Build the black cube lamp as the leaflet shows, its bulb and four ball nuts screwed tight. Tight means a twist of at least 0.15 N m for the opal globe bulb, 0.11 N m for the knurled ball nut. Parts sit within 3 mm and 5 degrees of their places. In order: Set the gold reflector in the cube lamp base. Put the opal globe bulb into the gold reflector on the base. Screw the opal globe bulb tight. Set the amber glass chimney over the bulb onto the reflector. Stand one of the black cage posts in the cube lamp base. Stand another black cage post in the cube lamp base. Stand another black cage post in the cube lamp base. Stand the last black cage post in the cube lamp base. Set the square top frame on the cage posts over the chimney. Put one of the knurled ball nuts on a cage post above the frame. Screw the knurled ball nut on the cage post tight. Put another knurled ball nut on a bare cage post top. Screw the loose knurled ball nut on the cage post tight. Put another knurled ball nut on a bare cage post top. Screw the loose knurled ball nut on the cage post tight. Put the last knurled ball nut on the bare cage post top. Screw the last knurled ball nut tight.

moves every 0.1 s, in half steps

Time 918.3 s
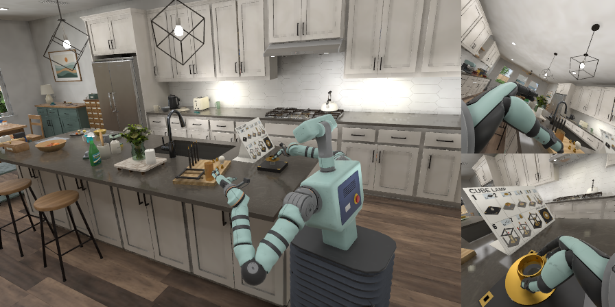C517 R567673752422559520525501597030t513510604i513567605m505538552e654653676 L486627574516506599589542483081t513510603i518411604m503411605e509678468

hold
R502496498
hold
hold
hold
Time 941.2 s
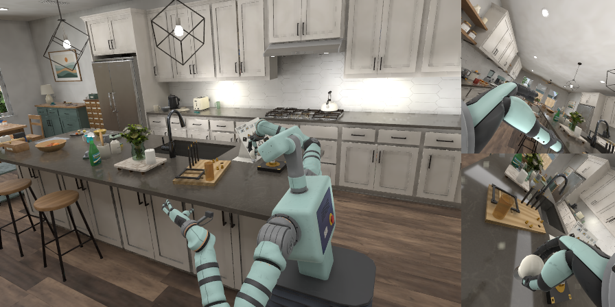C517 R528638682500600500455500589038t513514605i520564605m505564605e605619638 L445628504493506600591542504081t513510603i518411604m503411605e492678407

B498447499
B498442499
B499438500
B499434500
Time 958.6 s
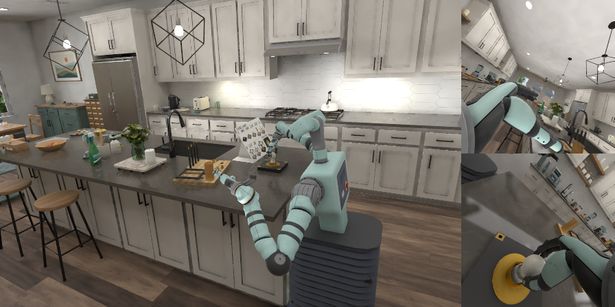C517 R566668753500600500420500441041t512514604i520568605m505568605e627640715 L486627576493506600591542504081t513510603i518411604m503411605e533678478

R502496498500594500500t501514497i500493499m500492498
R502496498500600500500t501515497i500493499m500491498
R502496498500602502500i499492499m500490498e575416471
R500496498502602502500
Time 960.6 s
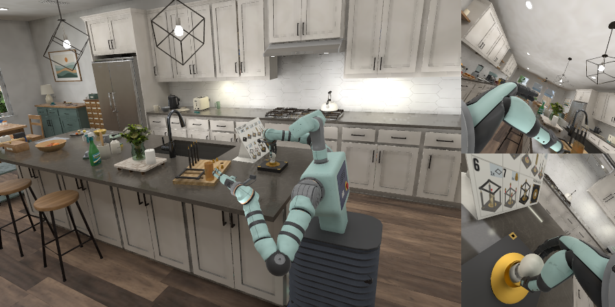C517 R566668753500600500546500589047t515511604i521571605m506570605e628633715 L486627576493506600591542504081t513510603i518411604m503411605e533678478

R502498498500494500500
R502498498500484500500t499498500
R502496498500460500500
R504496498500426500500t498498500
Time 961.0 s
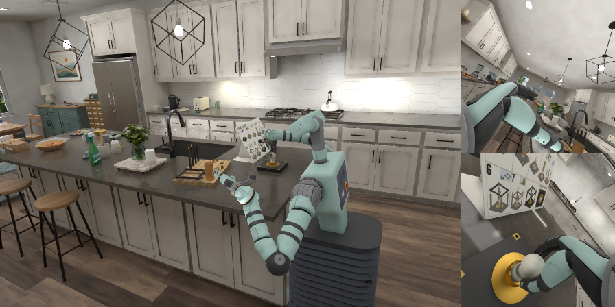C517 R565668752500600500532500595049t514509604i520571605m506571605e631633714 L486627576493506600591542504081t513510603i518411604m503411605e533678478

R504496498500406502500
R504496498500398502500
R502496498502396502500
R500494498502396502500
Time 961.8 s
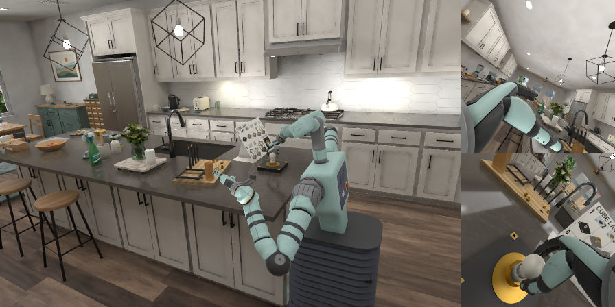C517 R566668752501600500407501537050t513508604i520571605m506571605e650623708 L486627576493506600591542504081t513510603i518411604m503411605e533678478

R504496500498398502500
R502500498498398502500
R498500496498398500500t500505500i500495500m499495500
R498498494500398498500i500499500m499500500
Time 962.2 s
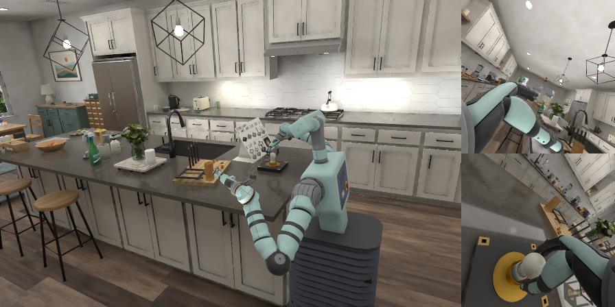C517 R566668753500600500407499463049t513509604i521571605m506571605e636640714 L486627576493506600591542504081t513510603i518411604m503411605e533678478

R498496494500416500500t500505500
R500494496500450500500t500504500m500501500
R502494496502484498500t500504500
R502496496502510498500t500499500i499499500
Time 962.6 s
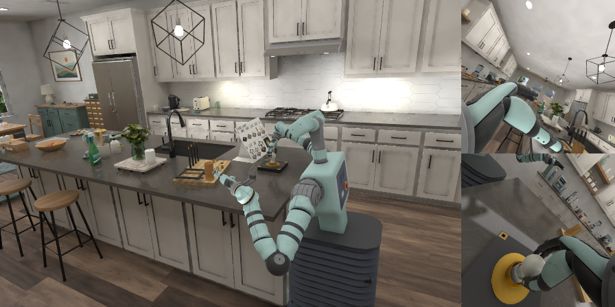C517 R566668753499600500430499429044t513514604i520570605m505571605e622641715 L486627576493506600591542504081t513510603i518411604m503411605e533678478

R502498496500540498500t500504500i499497500m500497500
R502498498498574498500t500509499i499494500m500495499
R502496498498594500500t501515497i500492499m500492498
R502494496500602502500
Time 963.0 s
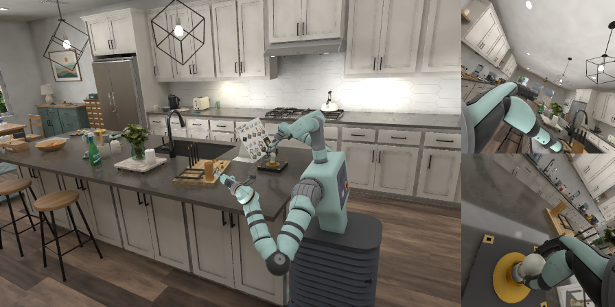C517 R566668753501600500405501470040t513516604i520568605m505568605e638640714 L486627576493506600591542504081t513510603i518411604m503411605e533678478

R502494496502602502500t501514497i499491499m500492499
R500494498500600502500
R498494498500600502500
R500496496500602502500
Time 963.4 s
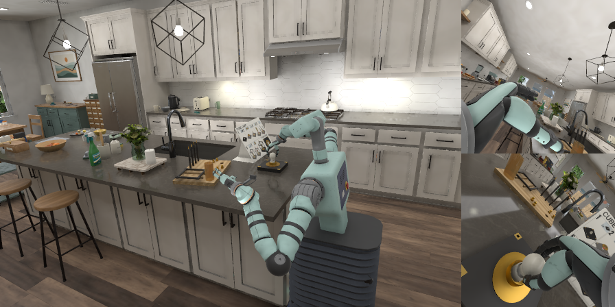C517 R566668753502600500410502544039t513516604i520567605m505567605e650623708 L486627576493506600591542504081t513510603i518411604m503411605e533678478

R502498496500602502500
R502496498500600502500
R502496500502602502500
R502496500502604500500
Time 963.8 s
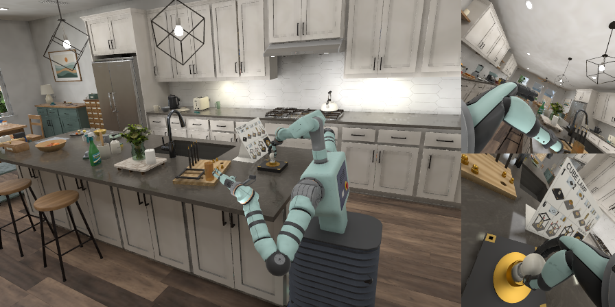C517 R565669752500600499466501594039t513516604i520567605m505567605e646627710 L486627576493506600591542504081t513510603i518411604m503411605e533678478

R504496500500602500500
R502496500500602498500
R502496500502582498500t500508499i499496500m500497500
R504494500504546498500t499500500i500501500m500501500
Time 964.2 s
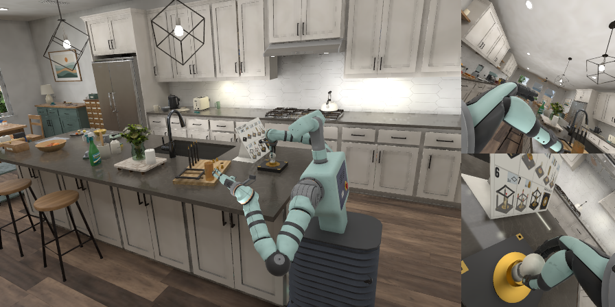C517 R565669752500600499536501593039t513515604i520567605m505567605e630634714 L486628576493506600591542504081t513510603i518411604m503411605e533678478

R506496498502514498500t501500500
R506496498500490500500t500499500i500502500m500502500
R504498500500462500500t500499500i500502500m500503500
R502498500500428500500t500498500i500503500m500504500
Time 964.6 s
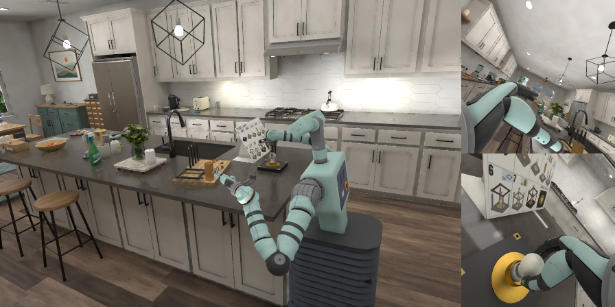C517 R566668752500600500530500595044t514513605i520569605m505569605e632634714 L486627576493506600591542504081t513510603i518411604m503411605e533678478

R502498498500406500500t500497500i500503500m500502500
R502496498500398502500t500498500i500501500
R502494498500396502500t499497500
R502494498500396502500
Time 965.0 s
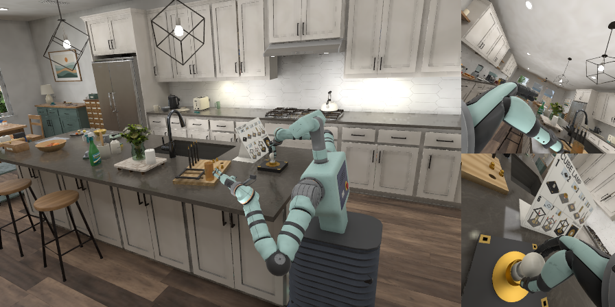C517 R566669752501600499459502591048t514510605i520571605m505571605e647627710 L486627576493506600591542504081t513510603i518411604m503411605e533678478

R500494500502398502500e529466481
R498492500502398504500
R500494502500398504500
R504496502500400502500
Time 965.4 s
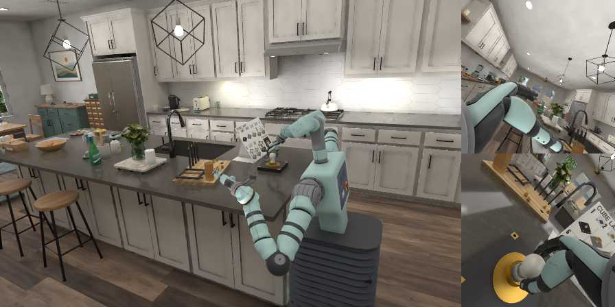C517 R566668752501600500407501537050t513509605i520571605m505571605e650628709 L486627576493506600591542504081t513510603i518411604m503411605e533678478

R502498500500400502500
R500498498500398502500
R500498496500398500500t499505500i500495500m500495500
R500498496500398500500
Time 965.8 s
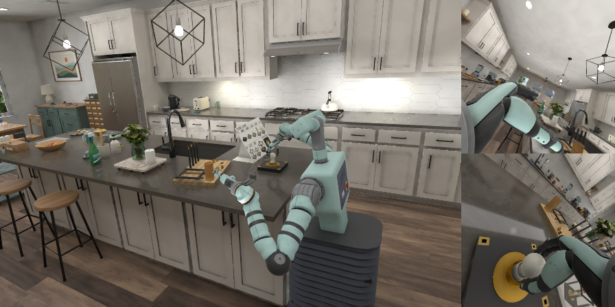C517 R566669753500600500407500462049t513509605i521570605m505570605e636642714 L486627576493506600591542504081t513510603i518411604m503411605e533678478

R498496496500416500500t500505500i499499500m500500499
R498494496502450498500t500504500i499501500m500501500
R502494496502486498500t500504500
R504496496500510500500i500497500m500497500
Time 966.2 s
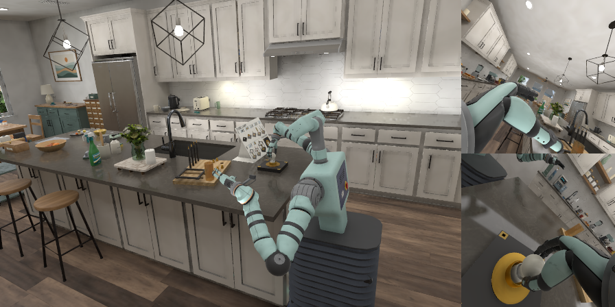C517 R566668753500600500430500429044t513513605i520569605m505570605e621641715 L486627576493506600591542504081t513510603i518411604m503411605e533678478

R504496496500540500500t500510498i500493499m500493499
R502496498500574498500t501514497i500491499m500491498
R502496498500594500500
R502496498500600502500t502514497i499492499m500491498
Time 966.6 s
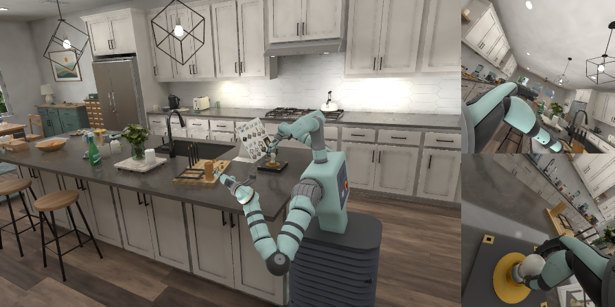C517 R566669753501600500405501470039t513516604i521567605m505568605e638641714 L486627576493506600591542504081t513510603i518411604m503411605e533678478

R502496498500602502500
R502496498500602502500
R500496498500600502500
R500496498500600502500
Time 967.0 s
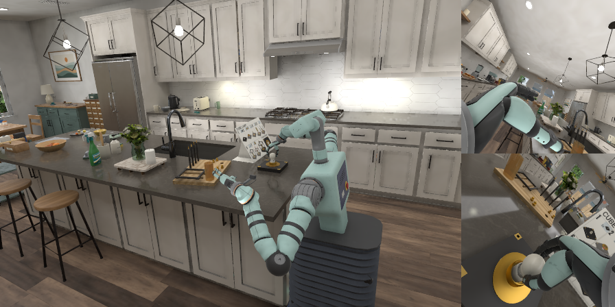C517 R566669752501600500410501544039t514516604i520567605m506567605e651625708 L486627576493506600591542504081t513510603i518411604m503411605e533678478

R502498498500602502500
R504498498500602502500
R504496500500602502500
R504496500502602500500
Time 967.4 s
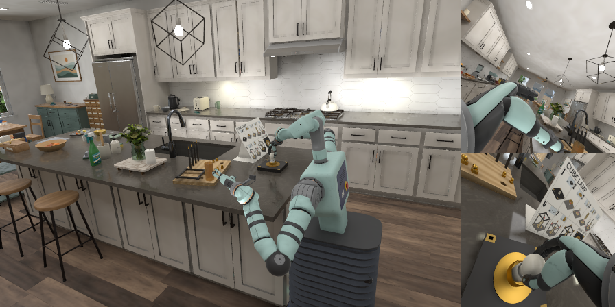C517 R565669752500600498466502594039t514516604i521567605m506567605e646627710 L486627576493506600591542504081t513510603i518411604m503411605e533678478

R504498500502604498500
R502498500500602498500t498514497
R502496500502580498500t498507499i499496500m500497500
R504494500504546498500t500501500i500501500m500501500
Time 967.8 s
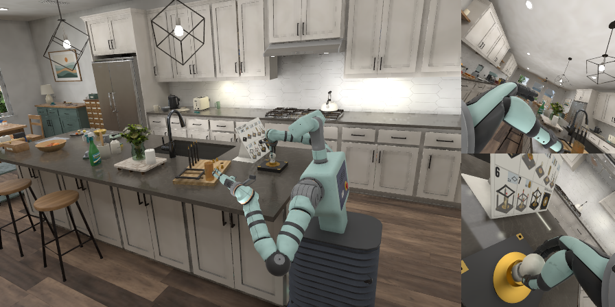C517 R565669752500600499536501593039t514515604i521566605m506567605e630634714 L486628576493506600591542504081t513510603i518411604m503411605e533678478

R506496498502522498500t501500500m500501500
Rt501500500i500502500m500502500
Rt501499500i500503500m500503500
Rt500498500i500503500m500504500
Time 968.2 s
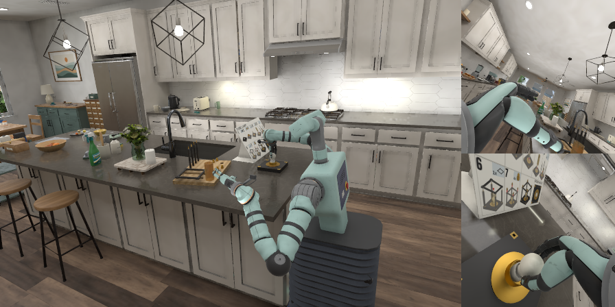C517 R566669752500600500544500590044t515513604i521569605m506569605e628634715 L486627576493506600591542504081t513510603i518411604m503411605e533678478

Rt500497500i500503500m500502500
Ri500501500
R502496498500498502500t500498500
R502496498500488502500t499498500
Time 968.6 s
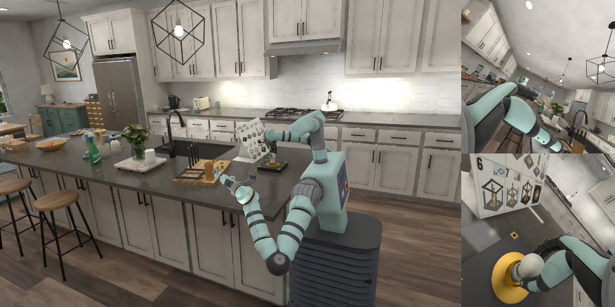C517 R566669753500600500544500590048t515510604i521571605m506571605e628634715 L486627576493506600591542504081t513510603i518411604m503411605e533678478

R502496498500474500500t498498500i499500500
R502498498500444500500
R502498500500414500500
R504496500500400500500
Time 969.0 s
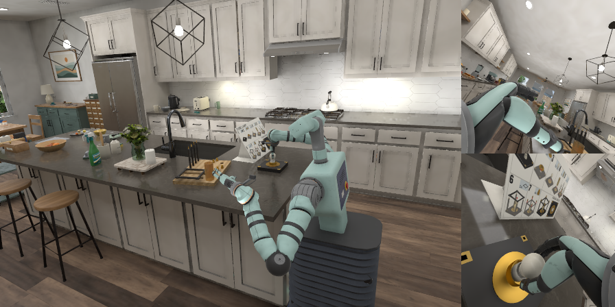C517 R566669753501600499505501600050t513508604i520571605m506571605e638633713 L486627576493506600591542504081t513510603i518411604m503411605e533678478

R504494498500398502500
R502494498500396502500e559458475
R500494498502396502500
R500494500502398504500
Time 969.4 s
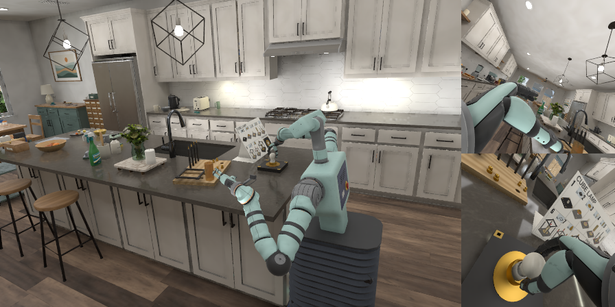C517 R566669752501600500433501574050t513508604i520571605m506571605e650625708 L486627576493506600591542504081t513510603i518411604m503411605e533678478

R500494502500400502500
R502496502500400502500
R502498500498398502500
R502498500498398500500
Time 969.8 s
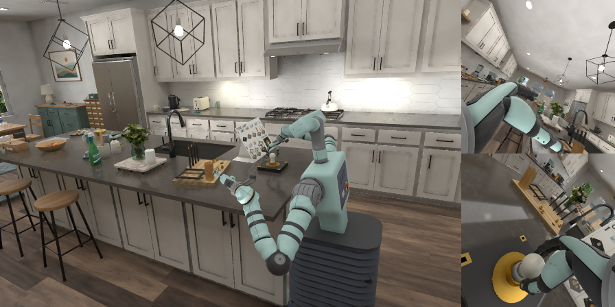C517 R566669753500600500400500508050t513508604i520571605m506571605e647638711 L486627576493506600591542504081t513510603i518411604m503411605e533678478

R500498496500398500500t499503500i500497500m500497500
R500498494500398500500t499505500i500495500m500495500
R500496496500404500500t500505500i500495500
R500494496502434498500t500505500i500495500m500501500
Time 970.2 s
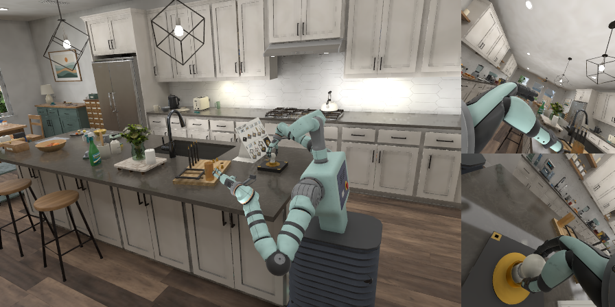C517 R566669753499600499422498437044t513512604i520568605m506568605e625643715 L486627576493506600591542504081t513510603i518411604m503411605e533678478

R502494496502468498500t500504500i500501500m500502500
R504496498500498498500t500502500i500499500m500498500
R504498498500524498500t500508499i500496499m500494499
R502498496500558498500t501513498i499493499m500491499
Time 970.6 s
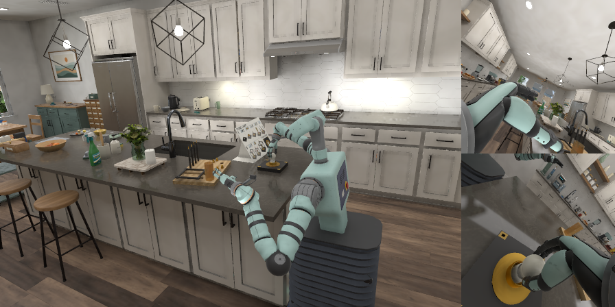C517 R566669753500600500426500433041t512514604i520567605m506568605e623642715 L486627576493506600591542504081t513510603i518411604m503411605e533678478

R502496498500586500500t502514497i499493499
R504496498500600500500t502515497i499492499m499491498
R504496498500602500500e597472478
R502496498500602502500i499491499
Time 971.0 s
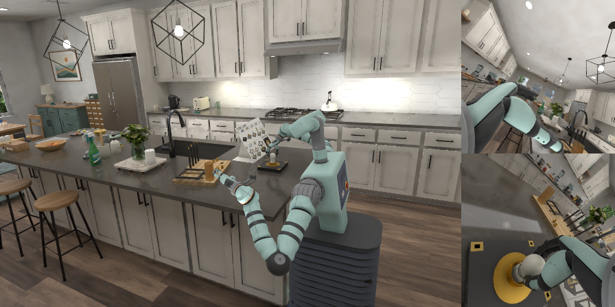C517 R566669753501600500400501496039t513516604i520566605m505567605e644640712 L486627576493506600591542504081t513510603i518411604m503411605e533678478

R502496498500602502500
R502496498500600502500
R502498498500600502500
R504498498500602500500
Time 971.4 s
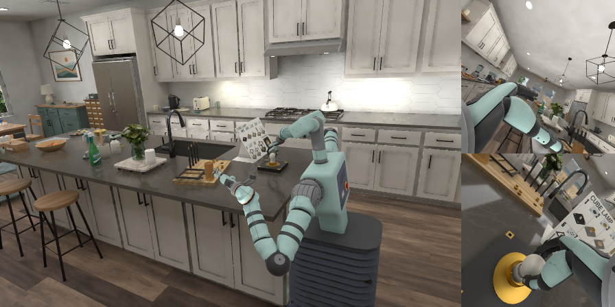C517 R565669752501600499425501566038t513516604i520566605m505567605e651623708 L486627576493506600591542504081t513510603i518411604m503411605e533678478

R504498498500602500500
R504498500502602502500
R504498500502602500500
R504498498500604498500
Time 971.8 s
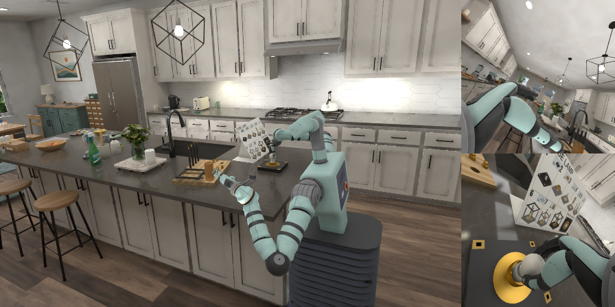C517 R565669752499600499492501600038t515515604i521566605m505566605e641632712 L486627576493506600591542504081t513510603i518411604m503411605e533678478

R502498498502598498500t498510498i499493499m500494499
R502496500504564498500t499503500i499498500m500498500
R504496500502532498500t499500500i500501500m500501500
R506496498t501500500i500502500m500502500
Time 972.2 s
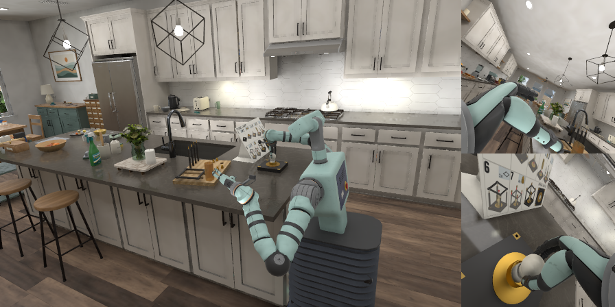C517 R565669753500600500541500591041t514513604i520566605m505566605e629634715 L486627576493506600591542504081t513510603i518411604m503411605e533678478

Rt501499500i500503500m500503500
Rt500499500i500503500m500503500
Rt500497500i500504500m500504500
Ri500502500m500502500
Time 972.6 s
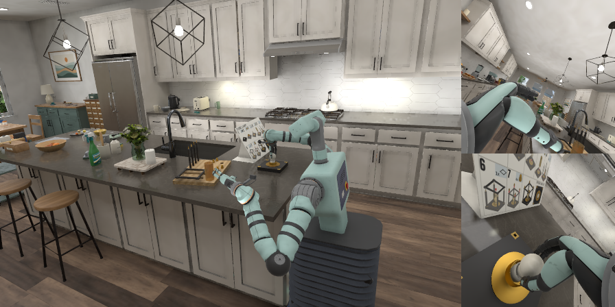C517 R566669753500600500542500591046t515511604i521570605m505570605e629634715 L486627576493506600591542504081t513510603i518411604m503411605e533678478

hold
R502496498500494500500t499498500
R502496498500484500500t498498500
R502498498500464500500
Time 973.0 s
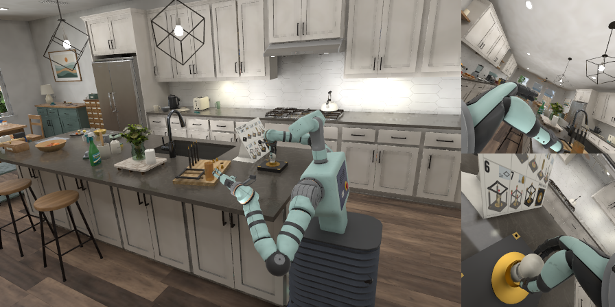C517 R566669753500600500537500593049t514509604i521571605m505571605e630634715 L486627576493506600591542504081t513510603i518411604m503411605e533678478

R502498498500438502500
R502496498500420502500
R504494498502414500500
R504496498500412500500t499500500e559472481
